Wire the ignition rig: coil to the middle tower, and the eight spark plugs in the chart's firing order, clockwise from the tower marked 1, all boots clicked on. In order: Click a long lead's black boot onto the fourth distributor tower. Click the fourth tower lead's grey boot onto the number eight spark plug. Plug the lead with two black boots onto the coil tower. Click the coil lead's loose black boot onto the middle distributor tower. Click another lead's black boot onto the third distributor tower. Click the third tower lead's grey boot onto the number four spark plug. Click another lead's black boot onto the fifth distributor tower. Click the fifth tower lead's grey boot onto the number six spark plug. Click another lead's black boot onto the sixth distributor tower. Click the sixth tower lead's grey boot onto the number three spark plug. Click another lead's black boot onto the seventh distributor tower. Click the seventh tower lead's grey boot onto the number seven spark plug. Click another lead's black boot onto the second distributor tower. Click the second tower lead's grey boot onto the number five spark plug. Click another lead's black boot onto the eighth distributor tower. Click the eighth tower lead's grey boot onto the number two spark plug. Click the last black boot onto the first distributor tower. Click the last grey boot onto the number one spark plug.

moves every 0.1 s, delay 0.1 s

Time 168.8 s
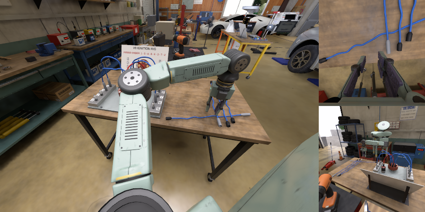C541 R572594353500600501596500471032e481546329 E471541

R551512486488495503500
R543510488490495502500
R530506491493496501500
R519504494496498500500
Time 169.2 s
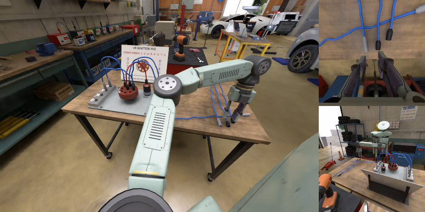C541 R592598347496598483598500479032e507552331 E471541

R508502498
R502501500500500500500
R500500500
hold
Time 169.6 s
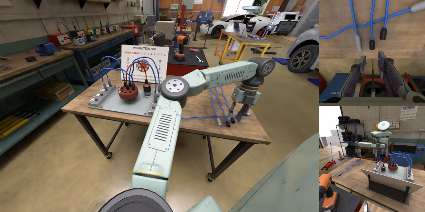C541 R596599346496598480598500480032e513553330 E471541

R500500501
R500505505501500499500
R501511510502499499500
R502519515504499499500
R502526518504499499500
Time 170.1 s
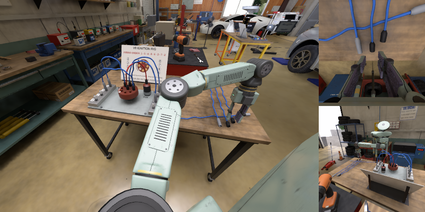C541 R596602348497598482598500480032e513554330 E471541

R501526513503499500500
R501521506
R501515502
R500508501
